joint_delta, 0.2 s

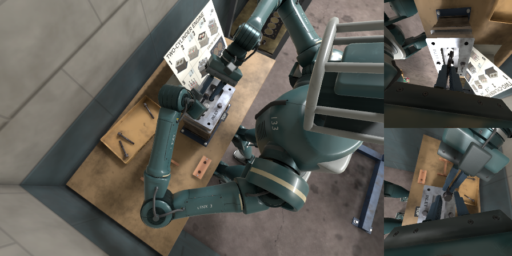R joints 107 34 -79 123 -81 60 -18, 350 43 330, 19 64 -75, 87 25 43, 30. L joints 87 43 -61 114 -65 92 151, 361 83 296, -13 -45 -89, 96 -27 0, 8. Torso joints 354. Base. Camera 230 339 898, 17 -27 -95, -86 -52 -1

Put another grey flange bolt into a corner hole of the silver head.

R500502500501500500499472 L500500500500500500500492 B500500500
